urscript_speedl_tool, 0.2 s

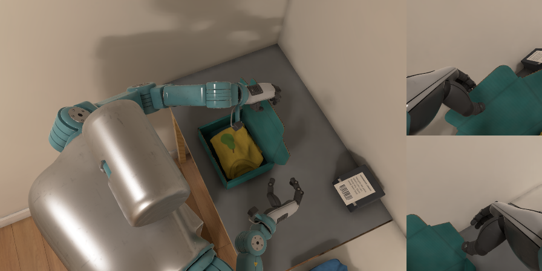R 244 1072 356, 5 26 97, 100 0 -5, 45, tips 15 16 124, 21 76 125, 4 77 125. L 196 974 573, 31 94 14, -85 34 -40, 30, tips 15 -25 124, 21 -70 125, 4 -70 125. Base. Camera 1254, 0 90 43, 100 0 0

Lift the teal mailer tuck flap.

speedl(in_tool([0.000, 0.000, 0.000, 0.00, 0.00, 0.00]), a=5) # right
rq_move(135) # right
set_thumb([0.000, 0.000, 0.000]) # right
set_index([0.000, 0.000, 0.000]) # right
set_middle([0.000, 0.000, 0.000]) # right
speedl(in_tool([0.000, 0.000, 0.000, 0.00, 0.00, 0.00]), a=5) # left
rq_move(196) # left
set_thumb([0.000, -0.012, 0.000]) # left
set_index([0.000, 0.018, 0.000]) # left
set_middle([0.000, 0.017, 0.000]) # left
set_base([0.000, 0.000, 0.00])
